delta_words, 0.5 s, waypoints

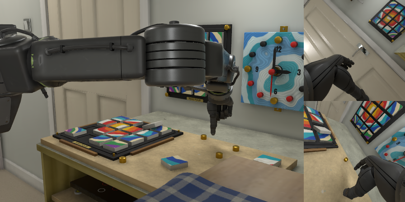R 170 259 860, -1 100 1, 27 0 96, 38, tips 12 5 104, 13 74 105, 6 37 62, -8 34 55, -18 33 50. L -403 213 1304, 48 71 52, -48 71 -52, 81, tips 13 10 103, 18 -89 104, 3 -90 105, -11 -90 102, -24 -88 86. Base. Camera 344, 0 21 98, 100 1 0

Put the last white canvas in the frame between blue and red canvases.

R right 106 down 16 near 100 cw 28 open 1t501499500i500500500m500500499r500500500l500500499 L right 0
